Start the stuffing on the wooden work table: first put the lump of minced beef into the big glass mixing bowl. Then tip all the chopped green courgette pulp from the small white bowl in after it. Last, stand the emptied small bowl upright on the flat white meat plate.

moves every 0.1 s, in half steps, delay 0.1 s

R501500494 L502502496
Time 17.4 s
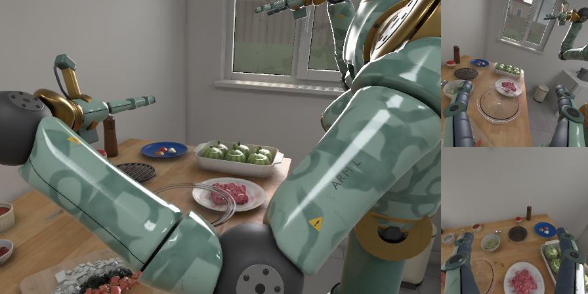C520 R526487474413529541543500590083t500450596i500549597e591525470 L464524365526507596595479476083t500550596i500451597e506551307

R499500494 L500506496500500500500
R499510492e495540491 L498514496e495512509
R499522492e491554491 L498528496e493524505
R499534494e489564491 L498540496e493536505
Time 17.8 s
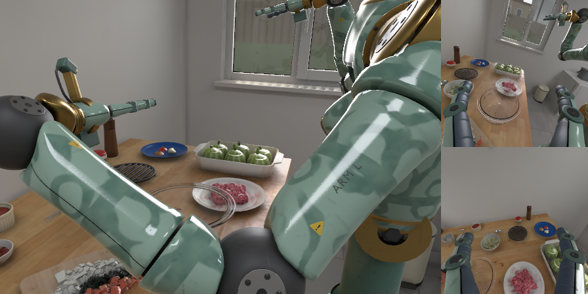C520 R526489474413529541543500590083t500450596i500549597e590527470 L464526365526507596595479476083t500550596i500451597e506552306

R499542494e491576489 L500550496e495542505
R499552494e490584485 L500558496e499546506
R499548494e491578487 L500552496e497544508
R501540494e493570489 L500546496e495542509
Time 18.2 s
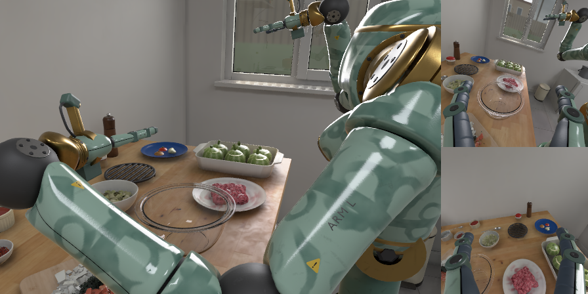C520 R526499474413529541543500590083t500450596i500549597e588538469 L463537365526506596595479476083t500550596i500451597e507560304

R501538494e495566489 L500544496e495542509
R499540494e495566489 L500544496e495542509
R499536494e495564491 L500542496e493542511
R499536492e495564491 L500542496e493542511
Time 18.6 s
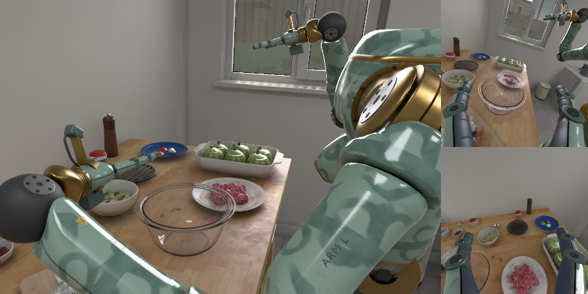C520 R526508474413529541543500590083t500450596i500549597e587548469 L464546365526507596595479476083t500550596i500451597e507569303

R501538492e493566491 L500544496e493542509
R501538494e493566491 L500544496e493542509
R499538494e495564491 L498542496e493542511
R499538494e495564491 L498542498e493542511
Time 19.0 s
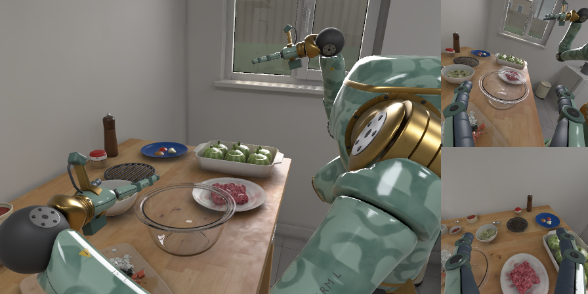C520 R526517474413529541543500590083t500450596i500549597e586557469 L464555365526507596595479476083t500550596i500451597e506578302

R501538494e493566491 L500544498e493542509
R501540494e493566491 L500546496e493542507
R501538494e493564493 L500542496e493542507
R501528494e492554497 L500534496e489540509
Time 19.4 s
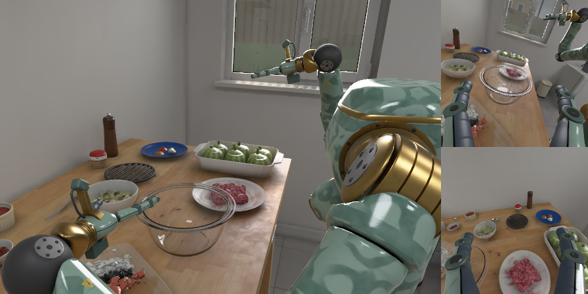C520 R526526474413529541543500590083t500450596i500549597e585567470 L463564365526507596595479476083t500550596i500451597e506587302

R501516494e492542497 L500522496e489528509
hold
hold
hold
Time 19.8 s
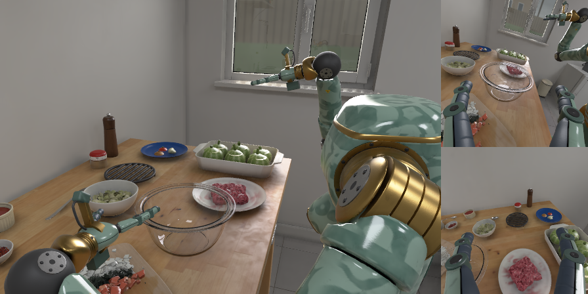C520 R526529474413529541543500590083t500450596i500549597e584571471 L463567365526507596595479476083t500550596i500451597e505593301

L500504496
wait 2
Rt500495498i500505498
Rt500487493i500514493
Rt500481487i500520487
Rt500482485i500519485
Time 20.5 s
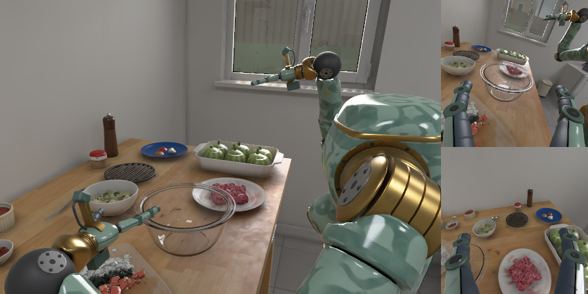C520 R526529474413529541543500590083t500445594i500554595e584571470 L464567365526507596595479476083t500550596i500451597e505592301

hold
hold
hold
hold
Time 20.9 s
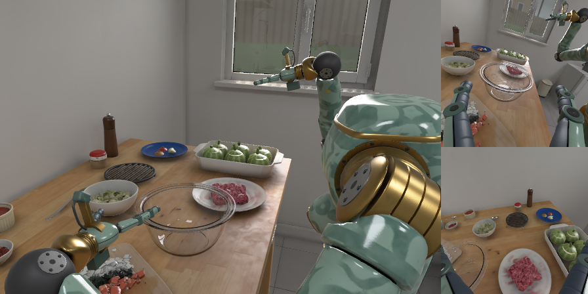C520 R526529474413529541543500590083t500428580i500572581e584572470 L464567365526507596595479476083t500550596i500451597e505592301

R496512500498498496500t500504503i500496504
R491526505497498490500t500503504i500495505
R486546515496496483500t500514512i500478516
R484562520495494477500t500503503i500496504
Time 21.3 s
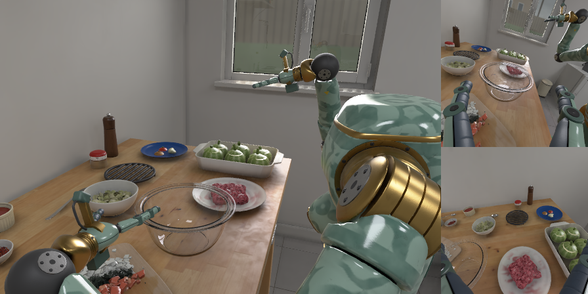C520 R526532475414532540542500591083t500430582i500570583e584573470 L464567365526507596595479476083t500550596i500451597e505592301

R481578526493492471500t500514509i500478512
R479588528494490467500t500495495i500508493
R479592528492490467500t500503502i500490505
R479594526492490467500t500497497i500508494
